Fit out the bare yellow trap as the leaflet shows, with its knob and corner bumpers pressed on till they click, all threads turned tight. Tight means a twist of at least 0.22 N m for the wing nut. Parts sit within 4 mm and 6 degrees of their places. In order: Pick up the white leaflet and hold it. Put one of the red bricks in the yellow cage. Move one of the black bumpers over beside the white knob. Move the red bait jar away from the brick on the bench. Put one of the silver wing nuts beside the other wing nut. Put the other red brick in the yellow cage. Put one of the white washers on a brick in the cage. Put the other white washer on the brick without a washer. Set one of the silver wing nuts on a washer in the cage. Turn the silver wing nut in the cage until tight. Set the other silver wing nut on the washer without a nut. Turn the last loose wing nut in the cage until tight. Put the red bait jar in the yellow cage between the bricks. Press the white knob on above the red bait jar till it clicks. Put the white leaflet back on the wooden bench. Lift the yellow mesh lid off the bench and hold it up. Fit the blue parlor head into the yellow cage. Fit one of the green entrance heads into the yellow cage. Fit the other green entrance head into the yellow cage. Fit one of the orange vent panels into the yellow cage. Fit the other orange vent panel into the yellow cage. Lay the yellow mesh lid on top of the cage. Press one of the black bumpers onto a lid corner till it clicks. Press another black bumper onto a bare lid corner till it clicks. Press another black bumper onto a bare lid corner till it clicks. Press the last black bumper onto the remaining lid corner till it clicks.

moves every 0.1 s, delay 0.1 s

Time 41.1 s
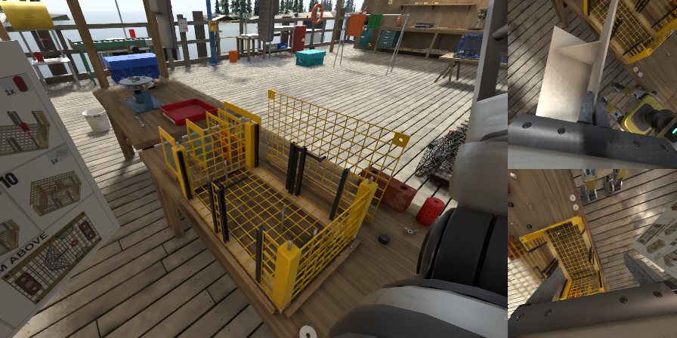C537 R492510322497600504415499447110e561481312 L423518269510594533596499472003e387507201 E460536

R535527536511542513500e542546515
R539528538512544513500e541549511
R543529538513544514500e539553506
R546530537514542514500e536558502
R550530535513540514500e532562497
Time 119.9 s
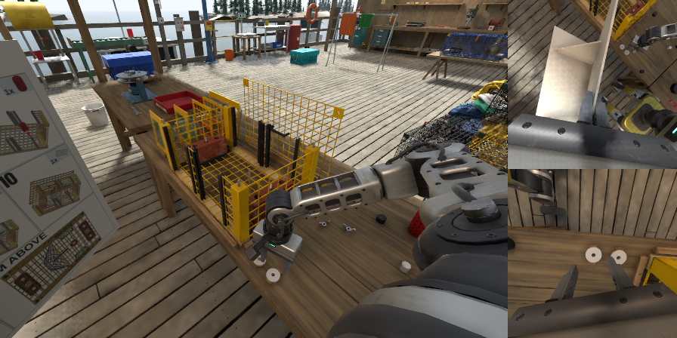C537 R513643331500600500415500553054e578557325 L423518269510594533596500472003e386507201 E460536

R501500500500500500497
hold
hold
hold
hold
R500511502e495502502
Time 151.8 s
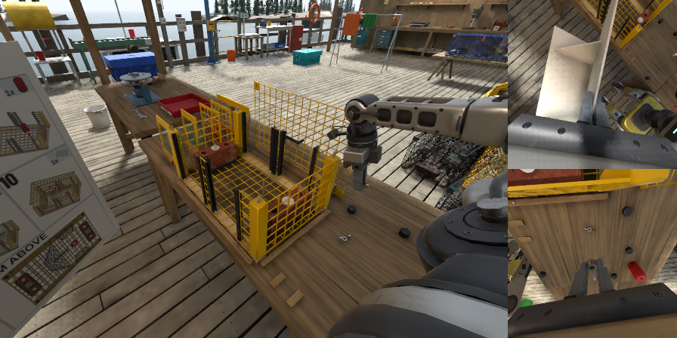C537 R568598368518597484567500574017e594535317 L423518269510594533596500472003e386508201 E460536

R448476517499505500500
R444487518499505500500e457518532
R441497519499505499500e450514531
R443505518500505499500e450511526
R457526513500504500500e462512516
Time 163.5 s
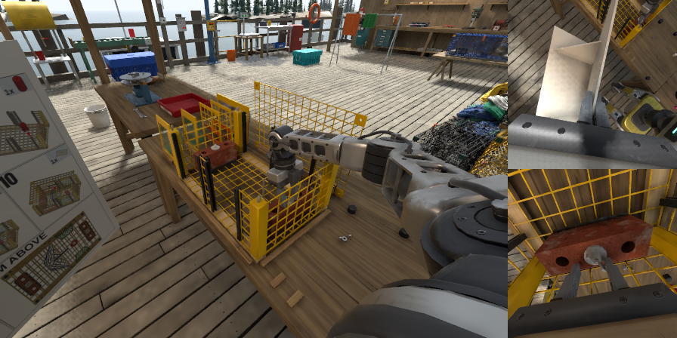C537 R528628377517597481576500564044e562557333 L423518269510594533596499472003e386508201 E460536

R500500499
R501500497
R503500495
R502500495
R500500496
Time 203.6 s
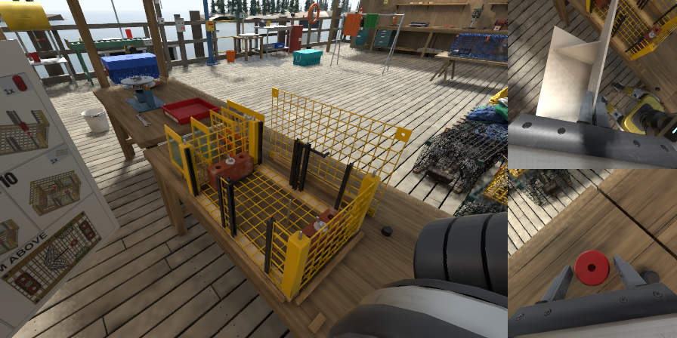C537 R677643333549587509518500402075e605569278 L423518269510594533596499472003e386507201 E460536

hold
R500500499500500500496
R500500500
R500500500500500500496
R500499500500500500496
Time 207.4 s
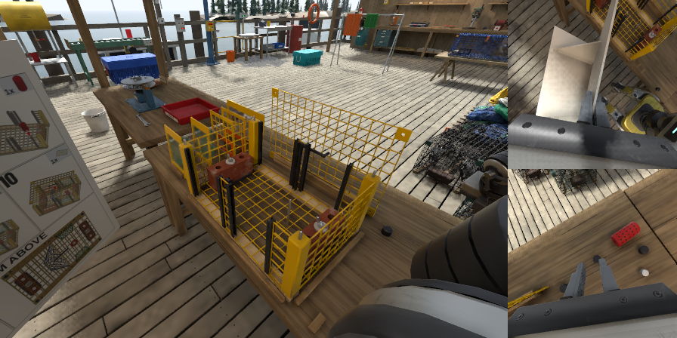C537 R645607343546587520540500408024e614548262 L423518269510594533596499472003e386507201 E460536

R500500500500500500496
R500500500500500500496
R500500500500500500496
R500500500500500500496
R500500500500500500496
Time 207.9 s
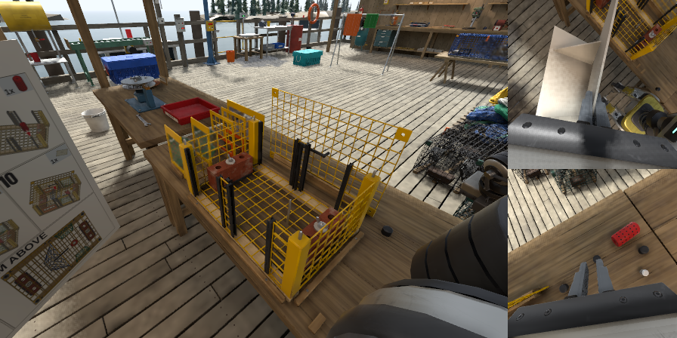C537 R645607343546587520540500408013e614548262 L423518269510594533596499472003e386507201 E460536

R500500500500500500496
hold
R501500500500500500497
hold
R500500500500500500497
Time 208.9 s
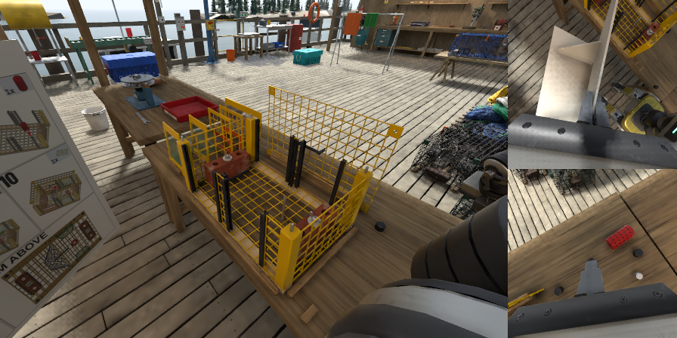C537 R645607343546586520540499408000e612548263 L423518269510594532596499472003e385507203 E460536

B445500502
B449500502
B459500501
B473500501
B489500500
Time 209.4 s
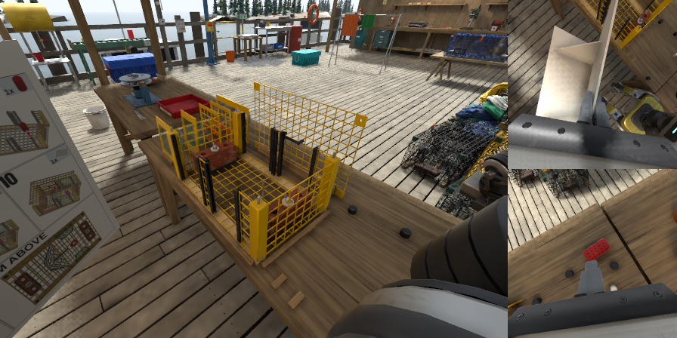C536 R645607344546587520540500408000e613548262 L423517269510594533596500472003e386507202 E460536

hold
hold
hold
hold
hold
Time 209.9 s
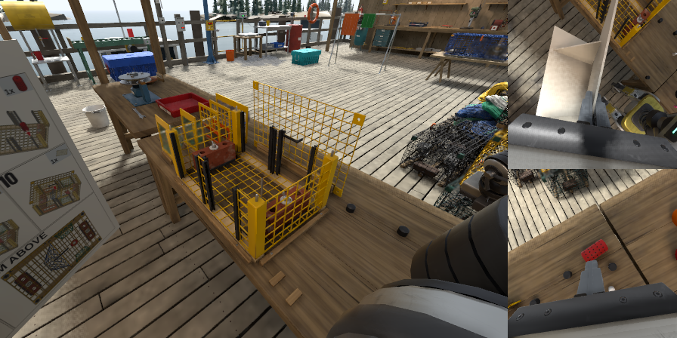C537 R645607344546587520540499408000e614548262 L423518269510594533596499472003e386507201 E460536

hold
R503500500507505501500
R507499499516511502500e499498484
R511499497525517504500e500489478
R514498497529521507529e499487476
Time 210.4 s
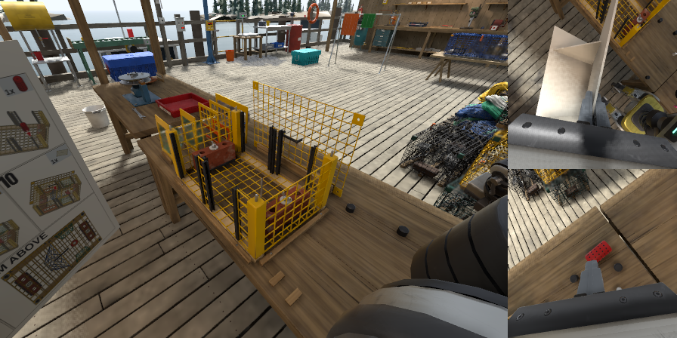C537 R647607343547584528530515406000e613549258 L423518269510594533596500472003e386507201 E460536

R517499498528523516500e500484485
R519500498523524525540e501483494
R520502498514524533540e501497505
R518501500507523537521e502511519
R514502502502519536500e502514530
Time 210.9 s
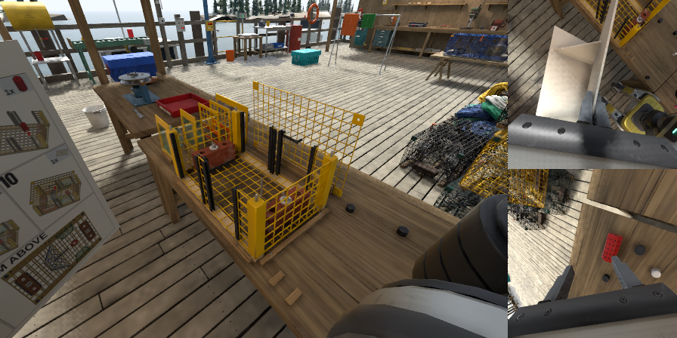C537 R657607342529586543472550418070e614542253 L423518269510594533596499472003e386507201 E460536

R510501502499516533500e501512538
R508500501498513526500
R506500500498509518500
R503500499499505510500
hold
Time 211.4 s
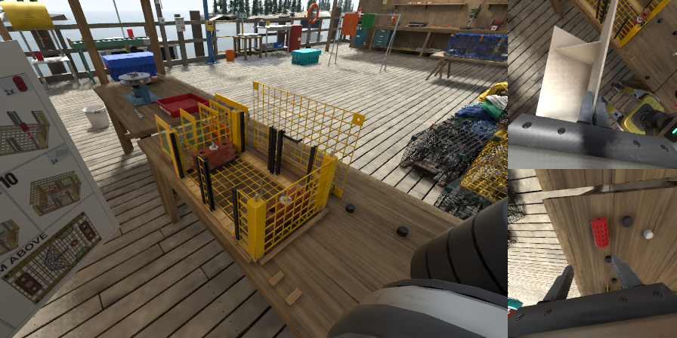C537 R661608343494592538434525429070e614547270 L423518269510594533596500472003e386507201 E460536

R501500500
hold
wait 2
R500504499e500504500 L500502500e500503500
R500510499e500510500 L500509500e500510500
R500517500e500516500 L500516500e500516500
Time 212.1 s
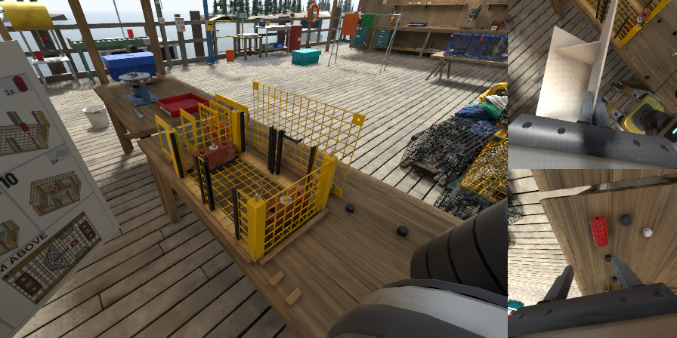C537 R662608343494592538433524430070e613549272 L423518269510594533596500472003e386508201 E460536

R500522500e500520501 L500522500e500520499
R501524500e500522502 L500524500e499522499
R501522500e500521501 L500521499e500521500
R500521500e500521500 L500519499e500520500
R500519500e500519500 L500518500e501518500
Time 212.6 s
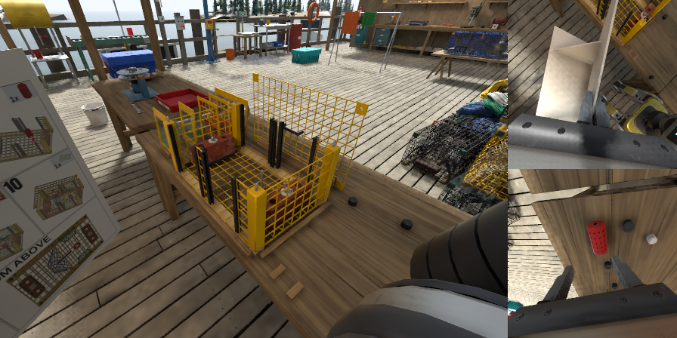C537 R662609343494592538433524430070e613548272 L423520269510594533596500472003e386508201 E460536

R500520500e500520500 L500519500e500519500
R500520500e500520500 L500519500e500519500
R500519500e500519500 L500518500e500519500
R500518500e500518500 L500517500e501518500
R500518500e500519500 L500518499e501519500
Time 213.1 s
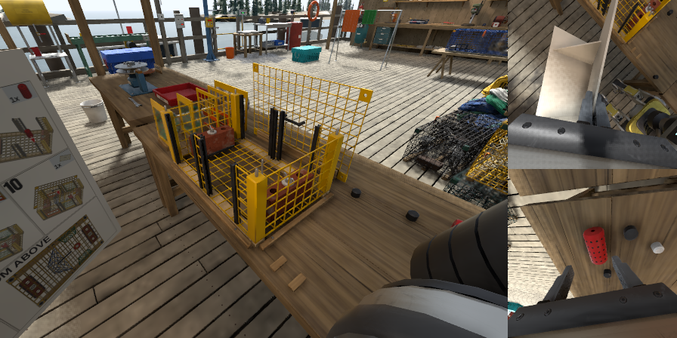C537 R662609343494592538433524430070e613549272 L423520269510594533596499472003e386508201 E460536

R500518500e500519500 L500517500e501519501
R500514500e501517499 L500513500e502516502
R500507500e501509499 Le501509501
Re500502499
hold
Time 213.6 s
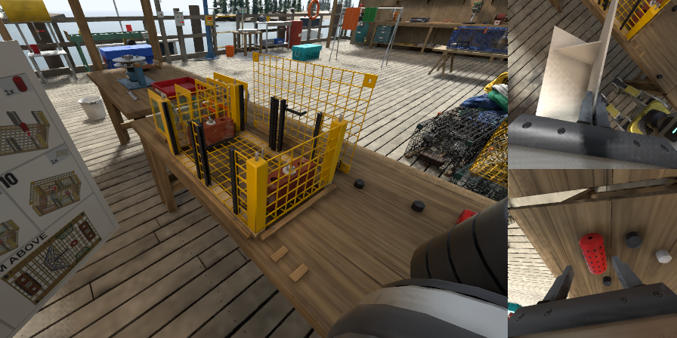C537 R662607343494592538433524430070e613547272 L423517269510594532596499472003e386507201 E460536

hold
hold
hold
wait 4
R500509502
R499518505
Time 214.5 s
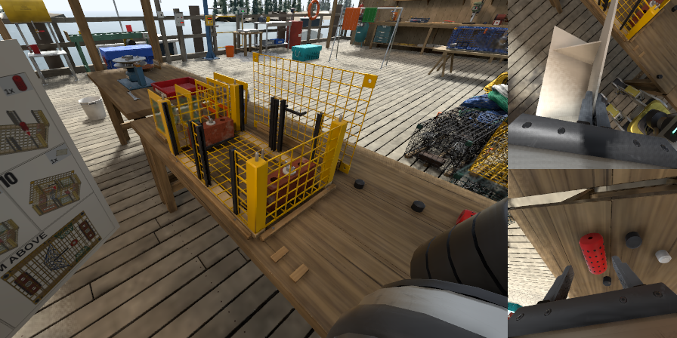C537 R662609343494592538433525430070e613548273 L423518269510594533596499472003e387507201 E460536

R498525508
R498527508499500500500
R498523507
R499519506
R499516506
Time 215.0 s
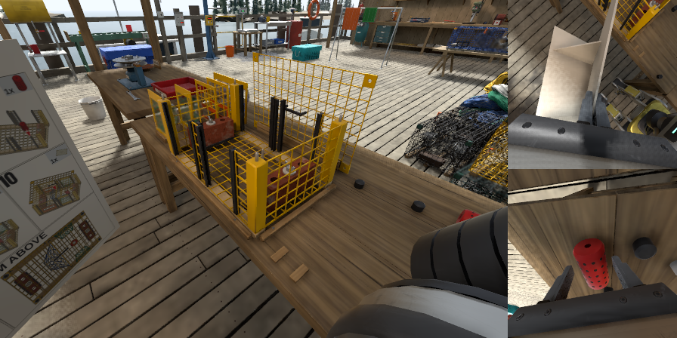C537 R661620346493592538433524430070e611553279 L423518269510594533596499472003e386507201 E460536

R499513505
R500507503
hold
hold
R500500500500500500496
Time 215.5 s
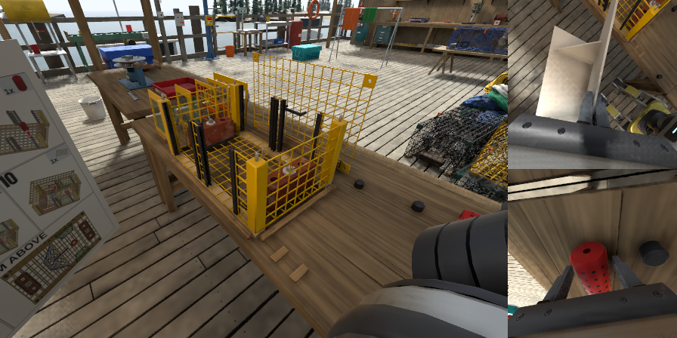C537 R660625348494592538433524430070e609556284 L423518269510594533596499472003e386507201 E460536

hold
R500500500500500500496
hold
R500500500500500500496
hold
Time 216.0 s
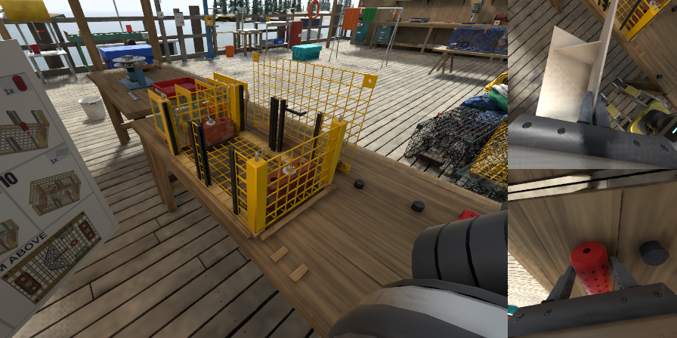C537 R660625348494592538433524430058e609556284 L423518269510594533596499472003e386507201 E460536

R500500500500500500496
hold
R500500500500500500496
hold
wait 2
R500488500500500500496
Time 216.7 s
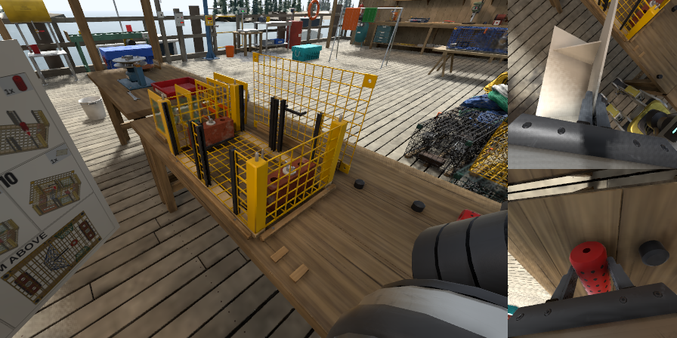C537 R660625348494592538433524430053e609556284 L423518269510594533596500472003e386507201 E460536

R500475500499500499500
R498468500495499494500
R495469500490499488500e509474482
R492479501485498481500e506472489
R491491501482497477500
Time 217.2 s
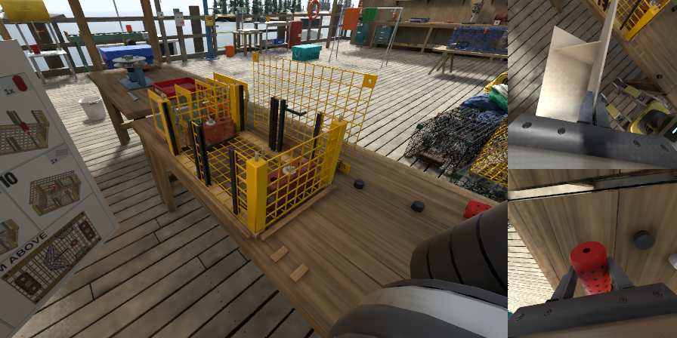C537 R659611348506596527437525426053e613544276 L423517269510594533596500472003e386507201 E460536

R489497502480497475500
R489498501479497474500
R490496501479497474500e492483532
R490495501479498474500e489493535
R490493502479498474500
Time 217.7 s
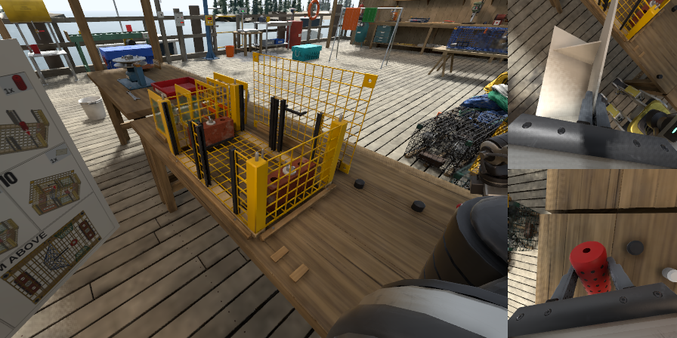C537 R654610349546589496452521415053e612533286 L423517269510594533596500472003e387507201 E460536

R489492502479497474500
R488492502479497475500
R488493503480498475500
R490497504483498478500
R492502503486498483500
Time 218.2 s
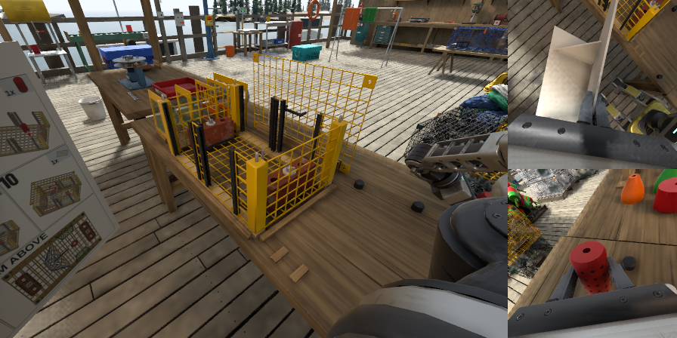C537 R647606350584546470464505407053e598537312 L423518269510594533596500472003e386508201 E460536

R495510501491499490500
R498516500
R499518500500500499500
R500517500
R500510500
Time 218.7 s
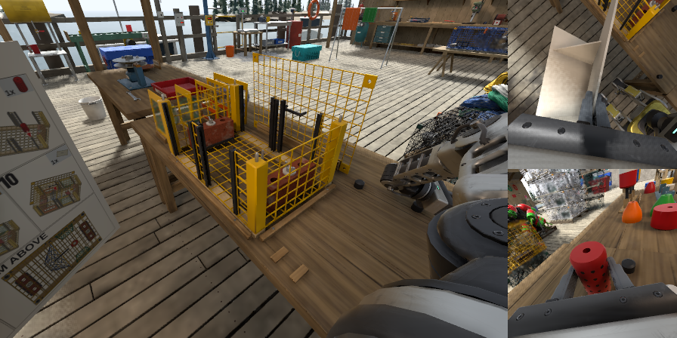C537 R645613351590531468466500406053e589544321 L423518269510594533596500472003e386508201 E460536

R500503500500500500521
hold
hold
hold
hold
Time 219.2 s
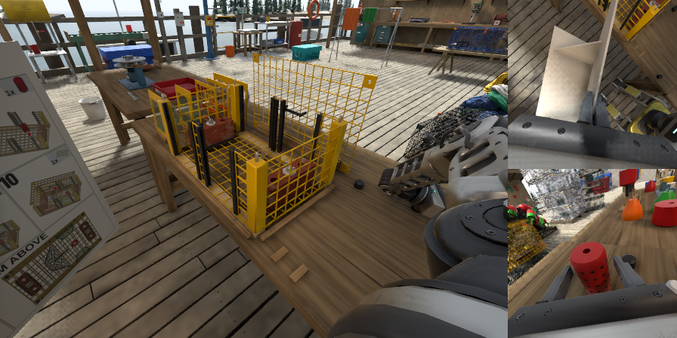C537 R646615351590530468466500406074e588544321 L423518269510594533596500472003e386508201 E460536

hold
R496489502
R492477503500500501500
R489466503500499504500
R489463504500497508500
R495472502500493521500
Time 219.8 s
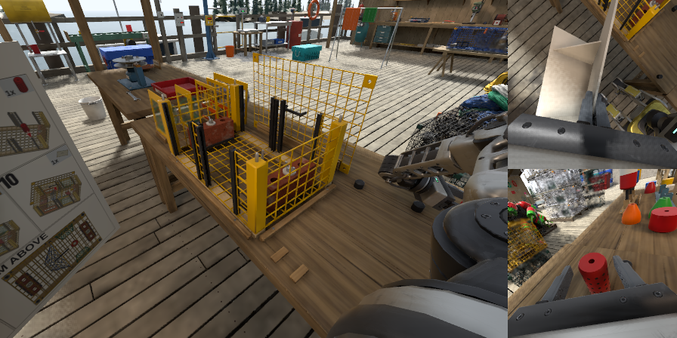C537 R642604352589535469467499406074e594539316 L423518269510594533596499472003e386508201 E460536

R502485499500488534500
R506491497502484540500
R505492498504482540500e524495446
R503492499506482536500e517504453
R502492500506483531500
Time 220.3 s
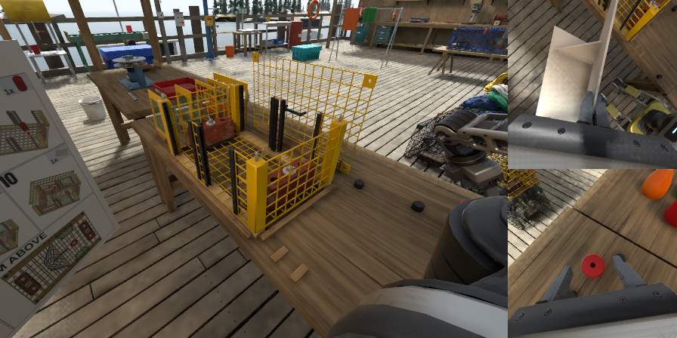C537 R643595352555583490497490401074e610531290 L423517269510594533596499472003e386507201 E460536

R501494499505486524500
R501496499504490517500
R500498500502495509500 L500500500
R500499500
hold
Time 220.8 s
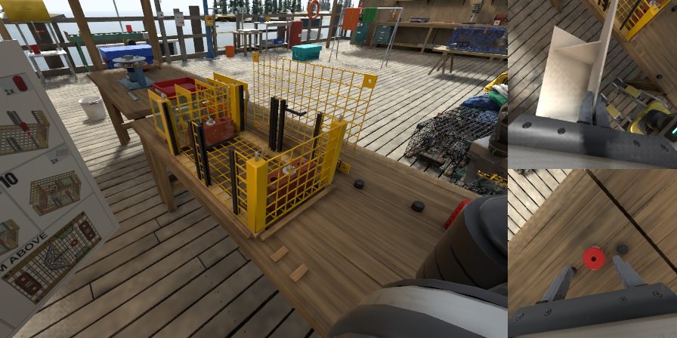C537 R643593352525597505518500402074e614534279 L423518269510594533596500472003e386507201 E460536

hold
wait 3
R501510500
R501520500
R501528500
R501531500e499510504
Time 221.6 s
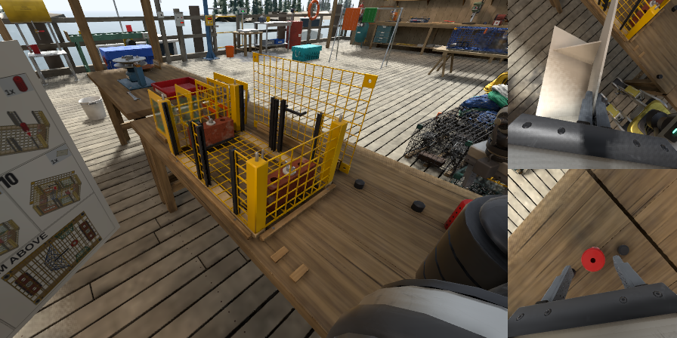C537 R643599352525597504517500401074e613535280 L423518269510594533596499472003e386507201 E460536

R502528500
R503523500
R503519500
R503515500
R501509500
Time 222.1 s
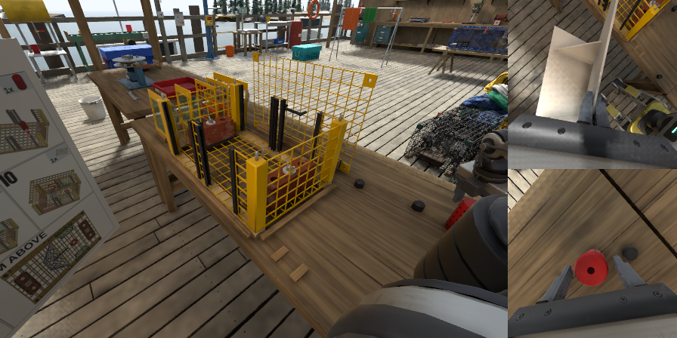C537 R644611351526597504517500401074e613538282 L423517269510594533596499472003e387507201 E460536

hold
hold
R500499500500500499496
hold
R500500500500500500496
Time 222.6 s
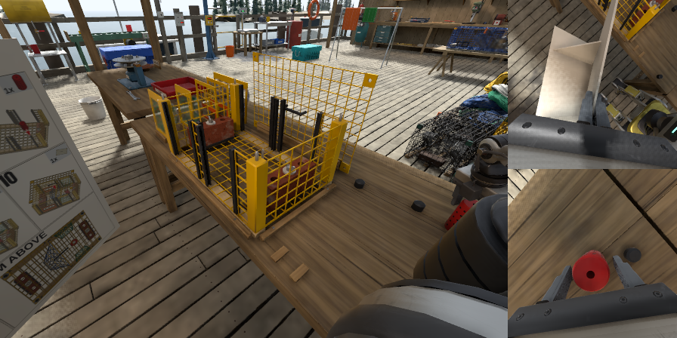C537 R645613351526596504517500402070e613539282 L423517269510594533596500472003e387507201 E460536

hold
R500500500500500500496
hold
R500500500500500500496
hold
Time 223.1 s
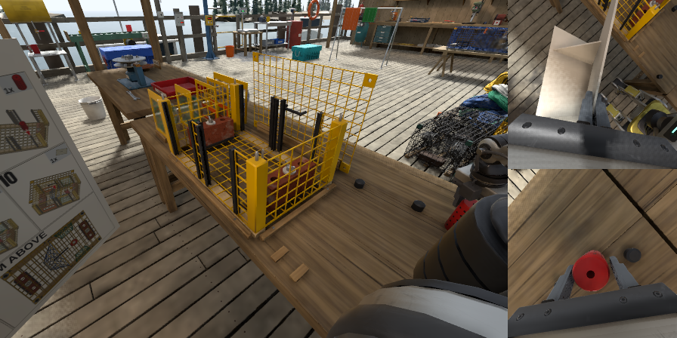C537 R645613351526596504517500402058e613539282 L423517269510594533596499472003e387507201 E460536

R500500500500500500496
hold
R500500500500500500496
hold
hold
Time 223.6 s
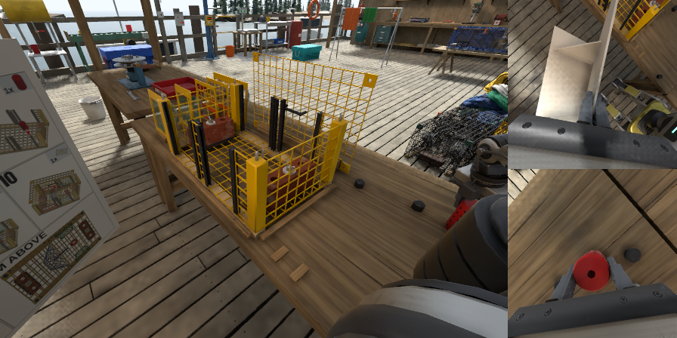C537 R645613352526596504517500402053e613539282 L423517269510594533596499472003e387507201 E460536

hold
R500488500
R499474501500499500500
R490463505501495499500e502493490
R479459509502491498500e503492491
R467458515503486497500e503491492
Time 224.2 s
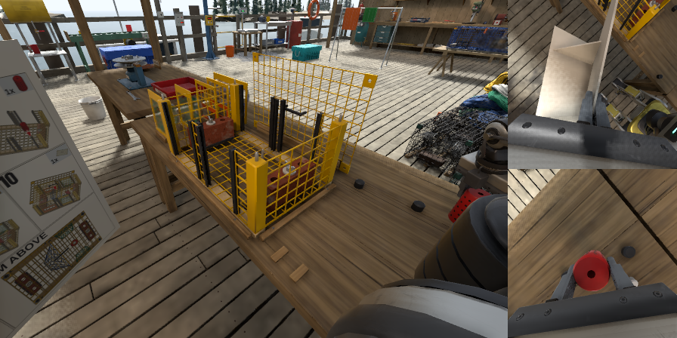C537 R640599354527596508524501403053e614536279 L423518269510594533596500472003e386507201 E460536

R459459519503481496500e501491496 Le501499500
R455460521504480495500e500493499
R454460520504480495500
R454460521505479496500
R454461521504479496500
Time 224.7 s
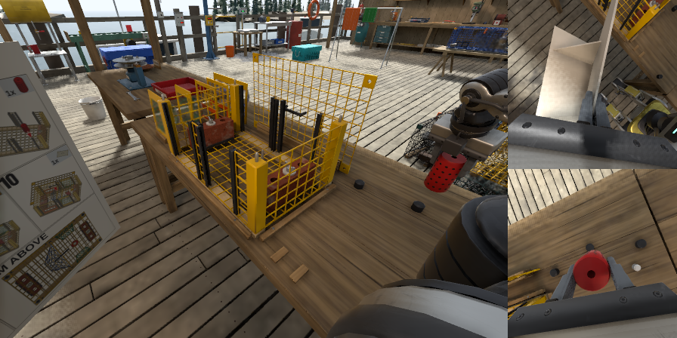C537 R616577364529592526558504419053e613532279 L423518269510594533596500472003e386507201 E460536

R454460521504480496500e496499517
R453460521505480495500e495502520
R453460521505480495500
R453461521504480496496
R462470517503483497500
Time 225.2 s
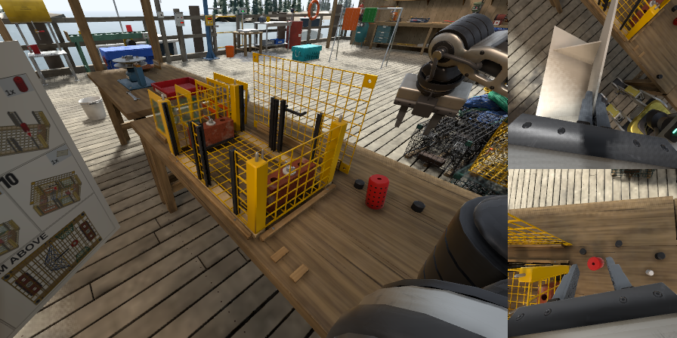C537 R591556376524587543584503446048e610531292 L423518269510594533596500472003e386507201 E460536

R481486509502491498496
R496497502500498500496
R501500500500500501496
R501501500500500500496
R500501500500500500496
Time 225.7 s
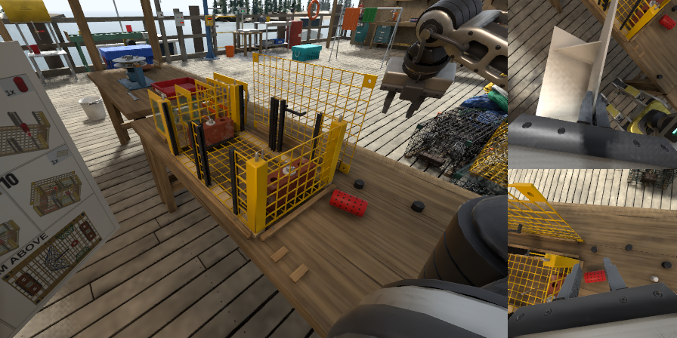C537 R586552378521586546588503453038e609531295 L423518269510594533596499472003e386507201 E460536

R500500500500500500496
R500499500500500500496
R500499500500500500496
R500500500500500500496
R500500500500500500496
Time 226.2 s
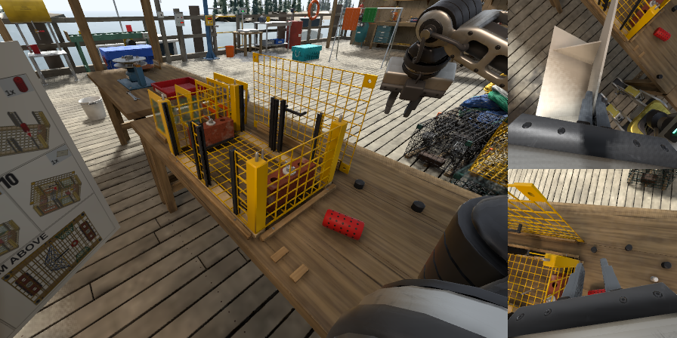C537 R586552378521586546589503454028e609531295 L423518269510594533596499472003e386507201 E460536

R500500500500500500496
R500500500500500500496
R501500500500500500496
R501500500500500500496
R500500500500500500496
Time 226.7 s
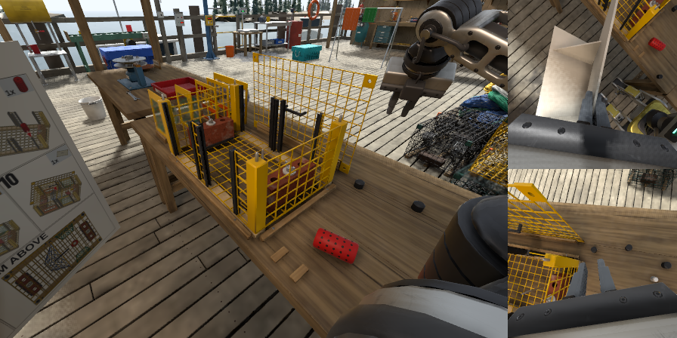C537 R586552378522586546589503454018e609531295 L423518269510594533596500472003e386507201 E460536

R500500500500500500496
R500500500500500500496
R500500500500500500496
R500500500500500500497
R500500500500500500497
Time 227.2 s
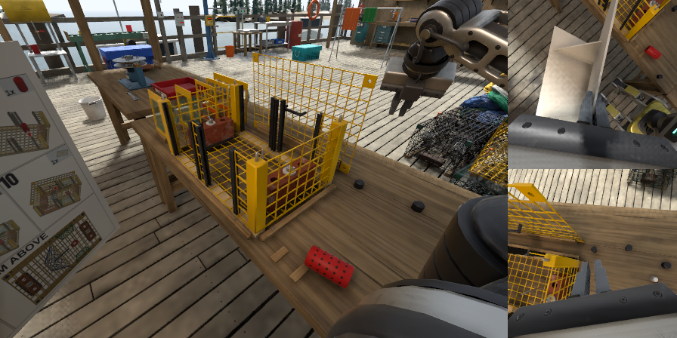C537 R586552378522586546589503454008e609531295 L423518269510594533596500472003e386507201 E460536

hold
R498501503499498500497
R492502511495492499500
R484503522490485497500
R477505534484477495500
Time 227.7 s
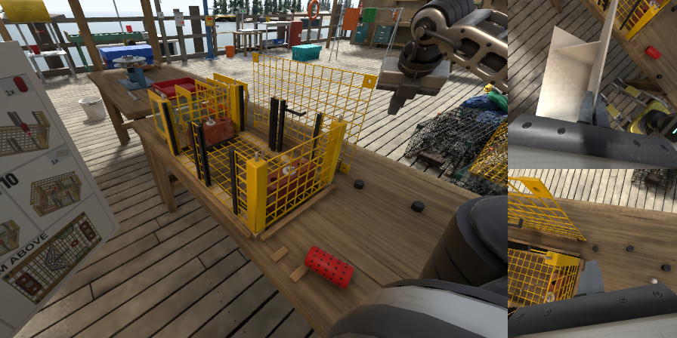C537 R584552381519588543592499461000e607531298 L423518269510594533596500472003e386507201 E460536

R469507537480471494500
R459509525478466494500
R453508505479464495500
R455508478482468496500
R461509457485474497540
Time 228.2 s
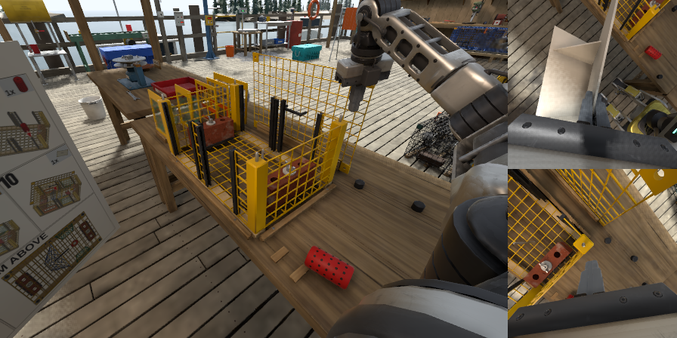C537 R561557389510599514595486526000e586534324 L423518269510594533596499472003e387507201 E460536

R469510447488480498540e512498489
R474512444490483499540e518494485 Le501498500
R479518443491485500530
R483526444491487501500
R486533446491488500500
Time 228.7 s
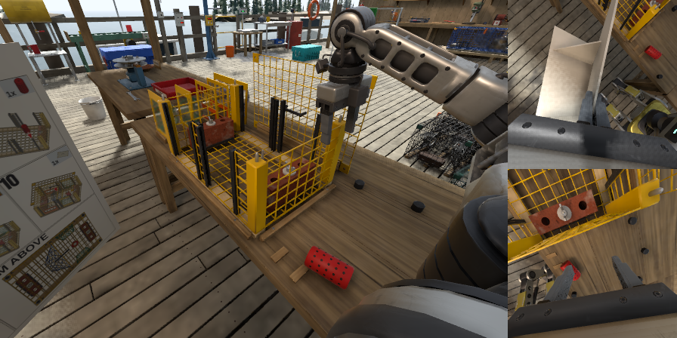C537 R548564363511599500582491556070e592533319 L423518269510594533596499472003e386507201 E460536

R488536447492489500500
R489538448492489501500
R490539449492489501500e510502488
R490540450493489501500e507502492
R491541455493490501500e505501495
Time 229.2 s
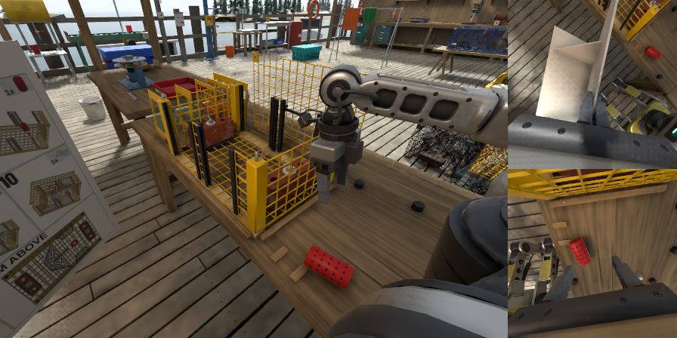C537 R541585333513598488566501575070e600533310 L423517269510594532596499472003e387507201 E460536

R494544468495493501500e500501500
R497545482497496500500
R498536493498498500500
R499525498
R500512500
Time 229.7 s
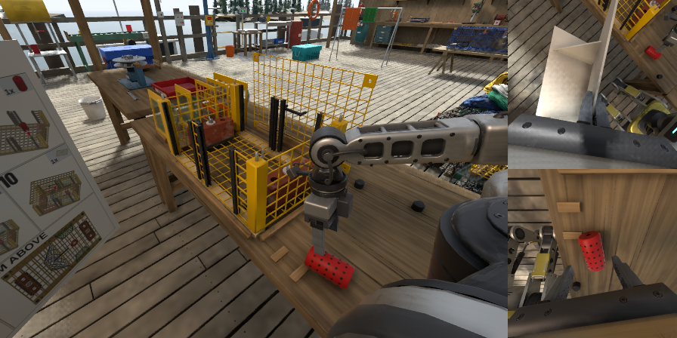C537 R539605324514598483560505580070e599534311 L423518269510594533596499472003e387507201 E460536

R500503500
hold
hold
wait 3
R501509499
R502519499
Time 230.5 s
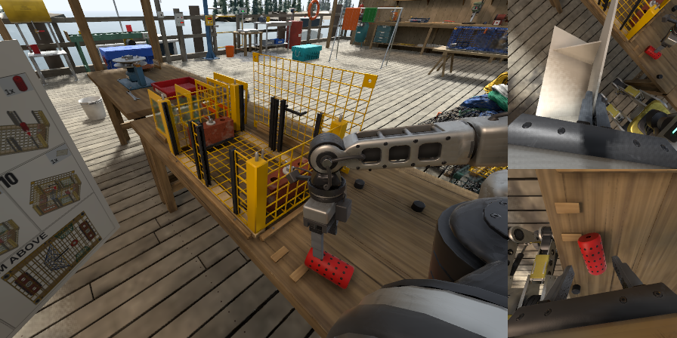C537 R539607324513598483560505580070e598534312 L423518269510594533596500472003e387507201 E460536

R502526498500499500500
R502528498
R502525497
R502520497
R502516497
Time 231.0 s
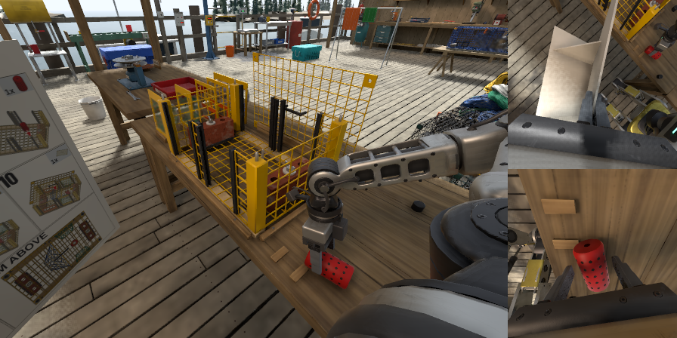C537 R540620322514598483560505580070e596536314 L423518269510594533596499472003e387507201 E460536

R502513498
R501508499
hold
hold
R500500500501500500493
